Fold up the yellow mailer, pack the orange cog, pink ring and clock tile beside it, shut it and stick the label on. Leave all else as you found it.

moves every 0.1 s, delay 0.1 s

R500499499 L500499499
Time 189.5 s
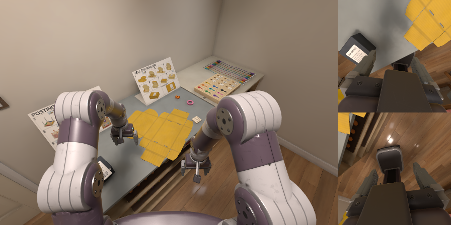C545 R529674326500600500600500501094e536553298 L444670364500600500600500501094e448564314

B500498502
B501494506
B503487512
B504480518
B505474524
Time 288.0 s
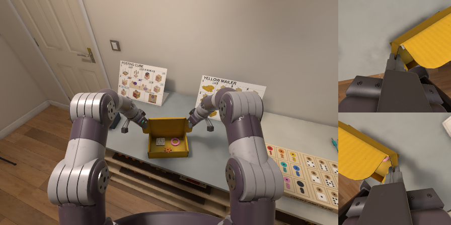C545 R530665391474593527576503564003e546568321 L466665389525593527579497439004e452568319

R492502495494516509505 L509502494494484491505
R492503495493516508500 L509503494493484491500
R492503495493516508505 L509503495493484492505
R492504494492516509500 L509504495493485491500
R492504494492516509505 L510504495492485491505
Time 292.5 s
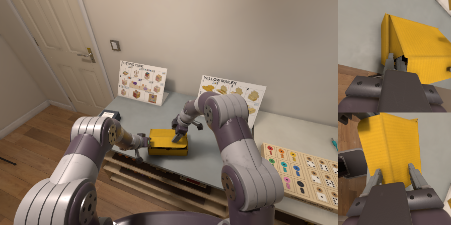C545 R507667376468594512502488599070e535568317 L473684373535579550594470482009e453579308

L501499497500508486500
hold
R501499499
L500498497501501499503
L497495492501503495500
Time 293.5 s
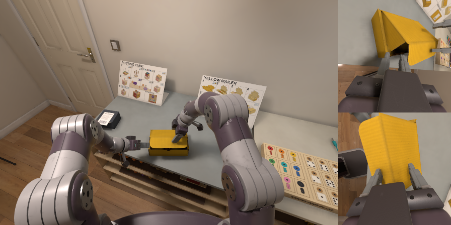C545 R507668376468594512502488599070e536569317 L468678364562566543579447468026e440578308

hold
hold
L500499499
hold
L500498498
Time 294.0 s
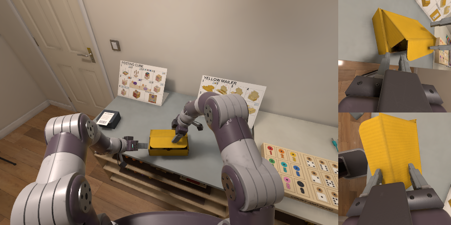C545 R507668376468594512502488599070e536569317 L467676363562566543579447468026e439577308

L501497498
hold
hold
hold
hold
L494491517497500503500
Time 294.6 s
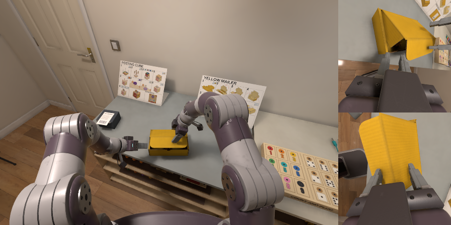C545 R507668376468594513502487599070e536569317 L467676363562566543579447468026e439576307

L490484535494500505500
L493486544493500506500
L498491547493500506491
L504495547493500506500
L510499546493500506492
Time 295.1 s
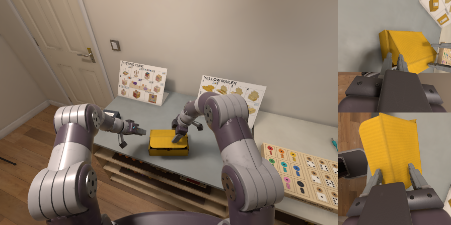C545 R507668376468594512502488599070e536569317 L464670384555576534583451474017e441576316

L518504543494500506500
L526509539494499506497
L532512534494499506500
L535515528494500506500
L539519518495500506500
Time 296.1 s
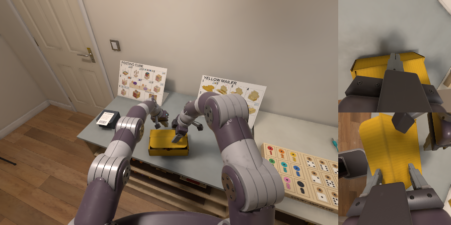C545 R506668376468594513502488599070e535568317 L497687410537591518593466483001e465608335

R501502496500501500500 L501510493499500499500
R502504494 L500503491498500499500
R502506496 L500499492498500500500
R501507500
R501509505
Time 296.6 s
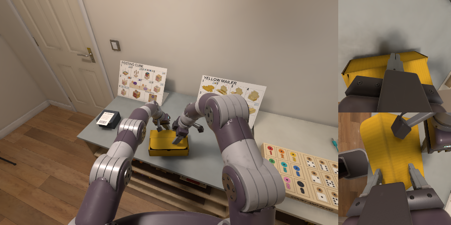C545 R507670375468594513503488599070e536569317 L498691407537592515593466484001e466611336

R500511508501501500500
R500510510
R500508511501500500500
R499507512
R499506511
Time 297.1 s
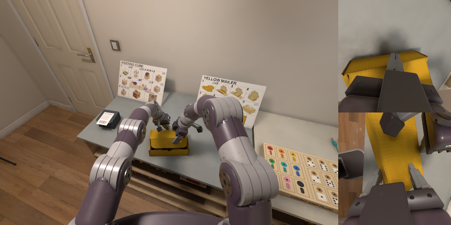C545 R507675379468594512503489599070e535574321 L498691407537592515593466484000e466611336

R500503508
hold
hold
hold
R500502502502499500500 L500500497498498500500
R501504502501497500500 L499500497498497500500
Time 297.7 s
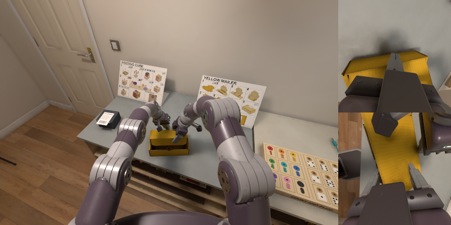C545 R507676381468594512503489599070e535576323 L498691407537592515593466484000e466611336

R501507502
R500509500502500500500 L500500497499499500500
R500509498505501500500
R501508496507502500500
R501509492507503500500
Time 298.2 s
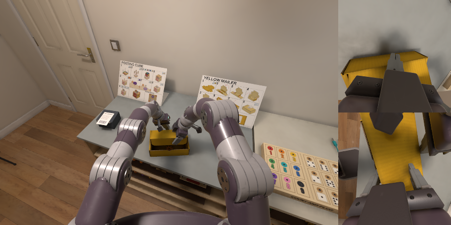C545 R508680381467593514501486599070e535578323 L498691407536592515593466488001e466610335

R501510491507503500500
R502507493504502500500
hold
R501502497
hold
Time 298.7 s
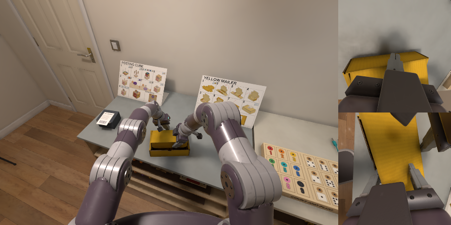C545 R508683379468591524504475597071e535578321 L498691407536592515593466487001e466611336

hold
R500503497497500500500
R500504496496500500500
R498506491
R497506487499501500522
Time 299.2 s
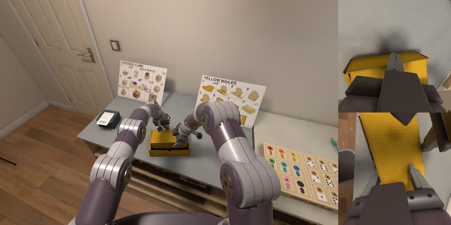C545 R508684379468592523503477597071e535578321 L498691407536592515593466487001e466611336

R498505489498501500500
R499504494497500500500
R500506496497499500500 L501497500
R500510495497499500500 L501495502501501500500
R500511496497499501500 L498486500
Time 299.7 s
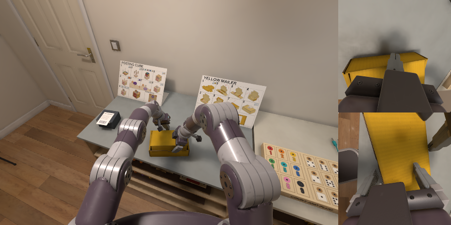C545 R507687375468593521503479598093e534579321 L498691407536592515593466487001e466611336

R500511497497499500500 L492478496
R500509497497499500500 L484478492499500500500
R500507498497500500500 L480484489498500500500
L486491493
L495497497499500500500
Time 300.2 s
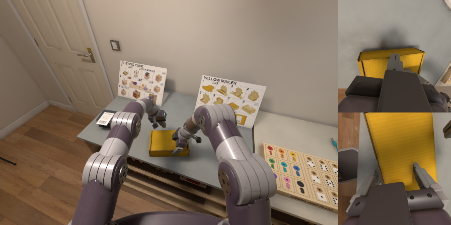C545 R508690375468593517502483599093e535582323 L492682405536592514593465487001e463600334

hold
hold
hold
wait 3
L500500500
hold
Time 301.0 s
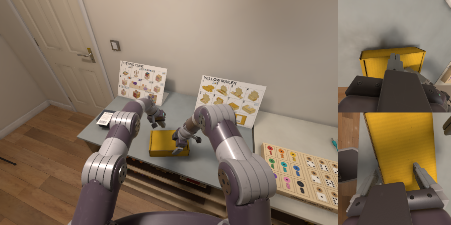C545 R508690375468593517502483598093e534582323 L491682405536592514593465487001e463600334

hold
hold
R504487502498500496500 L491489489
R508471507498500493500 L481480477
R514466514499500491500 L479478467
R520473520499500490491 L482482461500500500533
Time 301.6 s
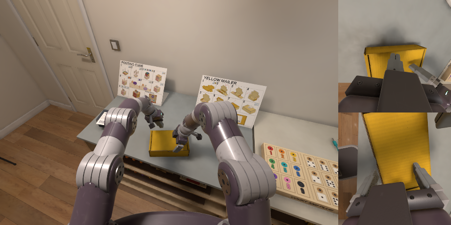C545 R509685376472595516502484599093e534578322 L487678400536592514593465487001e460591331

R525481526499500490500 L483484459
R527487529499501491491 L483485460
R528489530500501491500 L483485460
R526490528500500491491 L484486462
R516493516500500494500 L490491476
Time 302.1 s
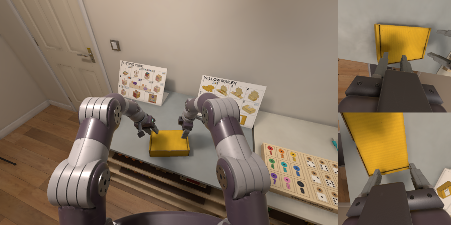C545 R522675391489598514500486599075e537579326 L477669380536592515593465487033e455571318

R506497505501500497491
R500499500501500499500 L500500497
R499499499500500500491
R500499499
R501499499500500500491
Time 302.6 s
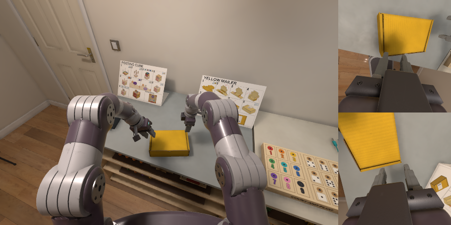C545 R526673395495599514499486599048e537581328 L475667374536592514593465487033e453567314

hold
R500499499500500500491
hold
R500499498500500500491
hold
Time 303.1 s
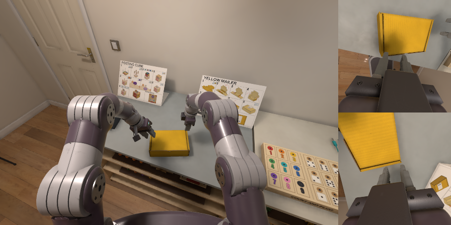C545 R527673395495599514499486599030e537581328 L475667374536592514593465487033e453567314

R500499499501500500491
L499499499
R500499499500500500495 L494501502501501502500
L480506508504502506500
R500500499500500500497 L460511516508503512500
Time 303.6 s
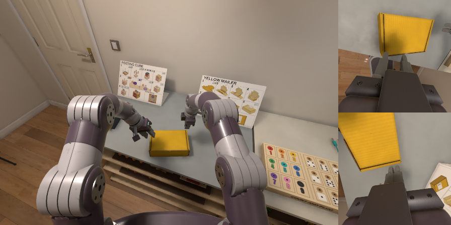C545 R527673395495599514499486599004e537581328 L474667374535593514593467487033e453567315

L441513525512505518500
R500499499 L424513531516507523500
L410510537519510528500
Re500503501 L402505539521514532500e473514511
L401497540523517533500e469516510
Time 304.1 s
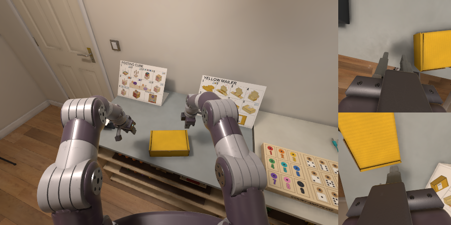C545 R527673395495599514499486599000e537581328 L440674389505594534596505471033e444573318

L406490538524521534500e465520506
L416486532523525534500e463522502
L428483525522528531500
L445484517520530527500
L464489506517531524500
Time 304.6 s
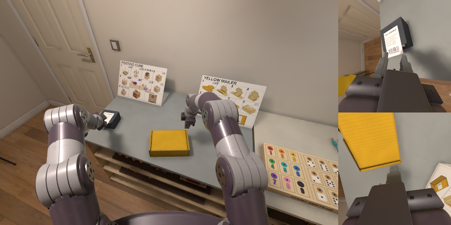C545 R527674395495599514499486599000e538581327 L394670408480565573556569453033e425583321

L480493496515530520500
L491498488513529516500
L499502481510526512500
L503504479507522508500
L504504481505517505500
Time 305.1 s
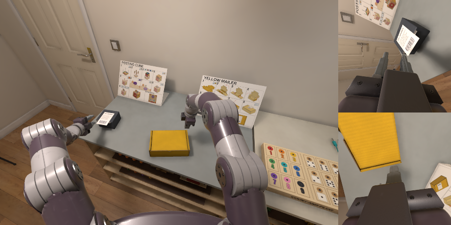C545 R527673395495599514499486599000e538582328 L384669405508542591503591458033e408593316

L504503485503512502500
L504501491502506501500
hold
L501498499500501500500
L501498499
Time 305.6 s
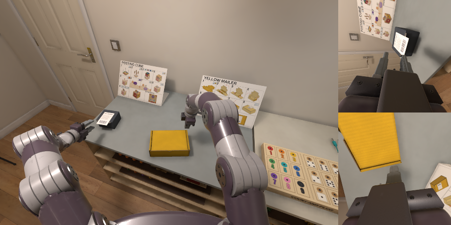C545 R527674395495599514499486599000e538582328 L385671399523537590491593464033e403597313

hold
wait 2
L502498499
hold
hold
L502512504501500499513
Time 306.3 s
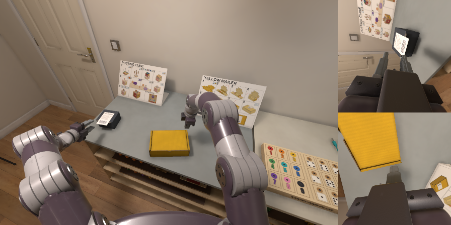C545 R527674395495599514499486599000e538582328 L385670399523538590491593464033e402597313

L502526510502500499500
L504528518502499498500
L506521523502499498500
L507514523
L507508521
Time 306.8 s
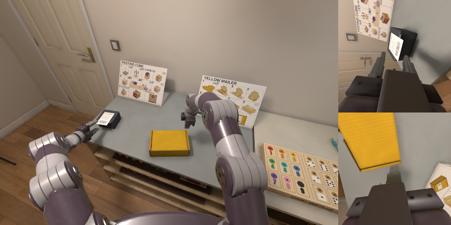C545 R527674395495599514499486599000e538582327 L387681406524535591493594466046e403611317

L506506519
L506505518
L504503511
hold
hold
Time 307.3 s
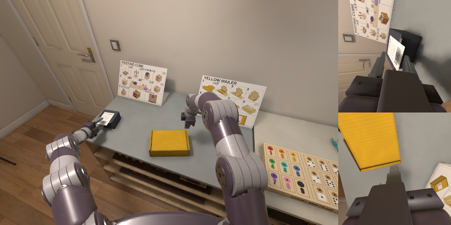C545 R527674395495599514499486599000e538581327 L389686416524534591494594466046e406621321

L501498499501500500497
L501498499
L501499499500500500497
hold
L501498499500500501497
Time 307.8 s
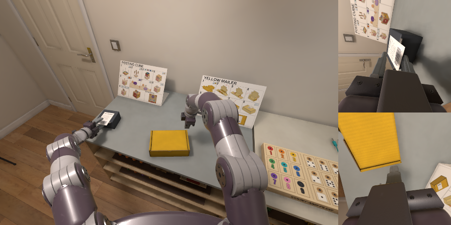C545 R527674395495599514499486599000e538582328 L389686417524534591494594467040e406621321

hold
L501498498500500500497
hold
L501499499500500500497
hold
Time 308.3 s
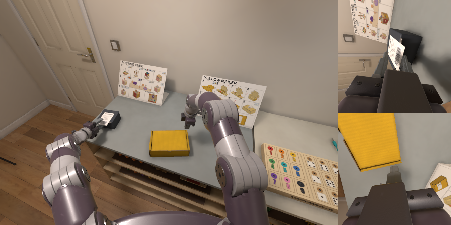C545 R527674395495599514499486599000e538581328 L389686417524534591493594467034e406621321

L501498499500500500497
hold
L501498499500500500497
hold
L502499499500500500497
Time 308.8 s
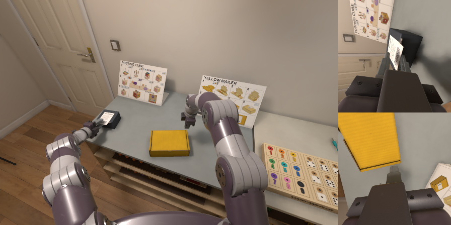C545 R527674395495599514499486599000e538581328 L389686417524534591493594466025e406621321

hold
L501498498501500500497
hold
L501498499500500500497
hold
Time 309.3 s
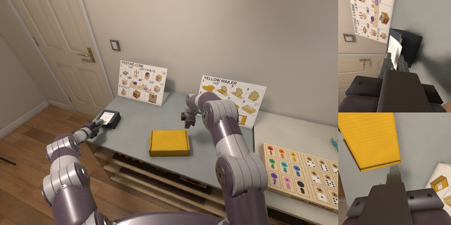C545 R527674395495599514499486599000e538582327 L389686417524534591494594467019e406621321

L501499499500500500497
hold
L501498499500500501497
hold
L502499499500500500497
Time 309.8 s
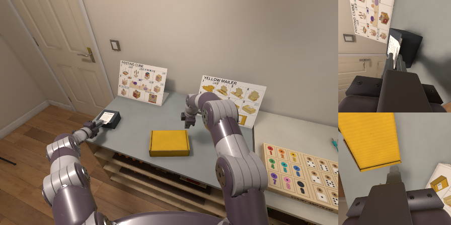C545 R527674395495599514499486599000e538582327 L389686417524534591493594467010e406621321

hold
L501498498500500500497
hold
L501498499
hold
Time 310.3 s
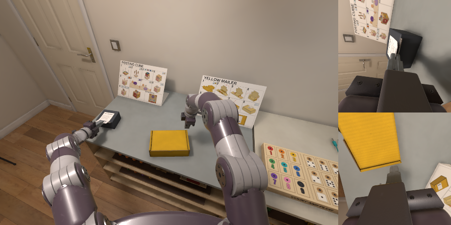C545 R527674395495599514499486599000e538581327 L389686417524534591493594466000e406621321

hold
L501489499508500498500
L502479499514500497500
L507474496510500498500
L514472494
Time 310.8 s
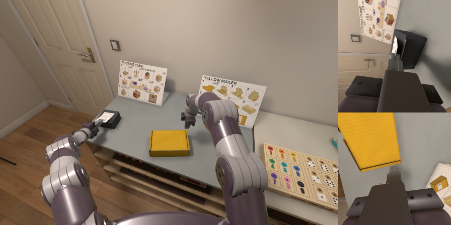C545 R527674395495599514499486599000e538582327 L389682417525524594496597476000e406622320

L530476490502499500500
L545482485501498500500
L552490482501498500500
L553496481501498500500
L553499481501498500500
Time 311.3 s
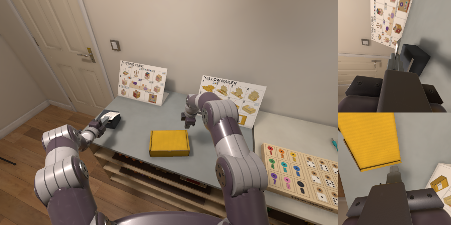C545 R527674395495599514499486599000e538582328 L406671411522519596497598481000e414603321

L554500482501498500500
L554500482501498500500
L554500481501498500500
L554499481501498500500
L553499481501498500500
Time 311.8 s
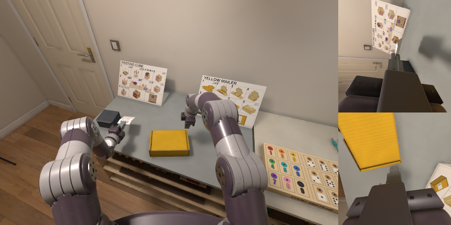C545 R527674395495599514499486599000e538582328 L434671401516518597498598482000e432596323

L553500481501497499500
L553500482501497499500
L552500482501498500500
L551500482501498500500
L551499482502498500500
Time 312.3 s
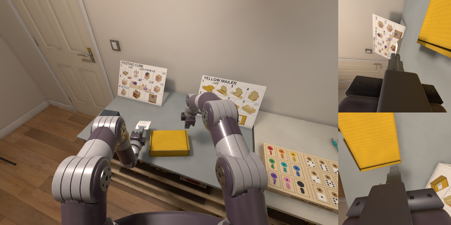C545 R527674395495599514499486599000e537582328 L463672391511517598499599483000e456594323

L552499481502497500500
L551500481501497500500
L551499482501497500500
L551499482501498500500
L548500482501498499500
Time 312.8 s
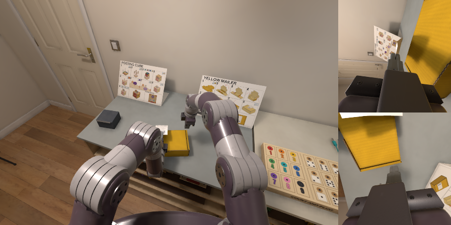C545 R527674395495599514499486599000e537582328 L491672381506514599500599486000e483595315

L529500489
L509499496
L499500499500500500500
hold
hold
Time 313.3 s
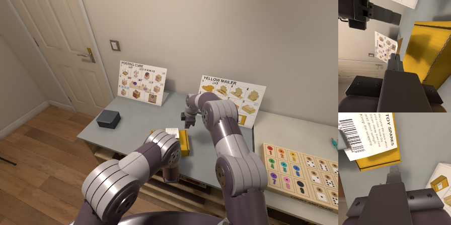C545 R527674395495599514499486599000e537582328 L504672377504514599501599486000e495597309

hold
hold
L498499500
hold
hold
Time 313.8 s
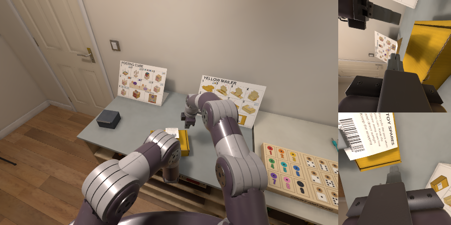C545 R527674395495599514499486599000e537582328 L504672377504513599500599486000e494597309

L499499499
hold
hold
R488503501 L500505498496500500500
R477507502 L500511496492500500500
R474508502 L500513496491500500500
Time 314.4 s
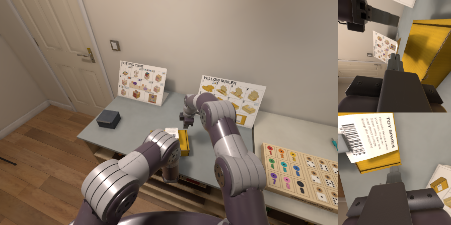C545 R523675396495599514499486599000e536583328 L503674377504518598500598482000e494596309

R473507503 L501512496491500500500
R474508503 L501511497492500500500
R475509503 L500509497493500500500
R474508503 L499509498493500500500
R476509503 L499508498493500499500
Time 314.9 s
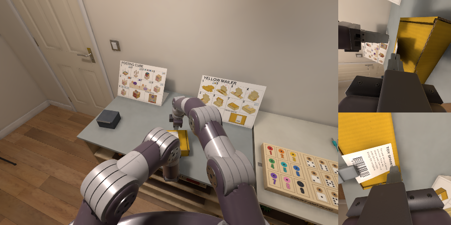C545 R509680398495599514499486599000e528590330 L504681375503532595500595468000e494594309

R485515500 L500505498
R495521498 L500501499499500500500
R500518498
R501512498 L500499499500500500511
R500506498
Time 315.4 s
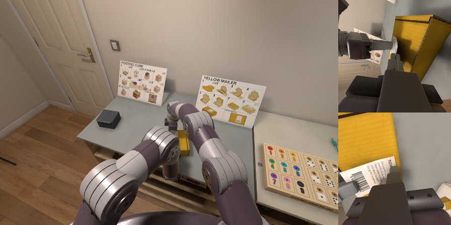C545 R504688398495599514499486599000e524598332 L504683375503537593501593463001e494594310

hold
hold
L500498497
L499492483
L499490468500501500497
